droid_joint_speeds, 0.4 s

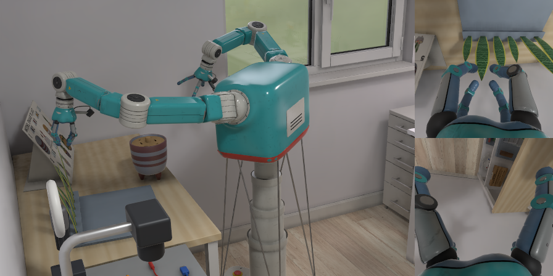R joints 102 71 -81 129 89 -73 64, 418 -195 256, 35 9 -93, 89 27 37, 126, tips 0 -94 107, 94 0 109, 0 95 109, -95 0 109. L joints 77 78 -57 66 85 -98 5, 529 556 279, 12 12 -99, -99 1 -12, 32, tips 0 23 123, 24 0 123, 0 -23 123, -23 0 123. Torso joints 436. Base. Camera -779 1820 920, 47 -81 -35, -88 -48 -5

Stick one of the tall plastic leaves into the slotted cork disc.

[0.00, 0.00, 0.00, 0.01, 0.00, 0.00, 0.01, 0.00, 0.000, 0.000, 0.000, 0.000, 0.000, 0.000, 0.000, 0.000, 0.000, 0.000, 0.000, 0.000, -0.02, -0.18, -0.03, -0.34, -0.08, 0.10, -0.21, 0.74, 0.000, 0.000, 0.000, 0.000, 0.000, 0.000, 0.000, 0.000, 0.000, 0.000, 0.000, 0.000, 0.000, 0.000, 0.000, 0.000]
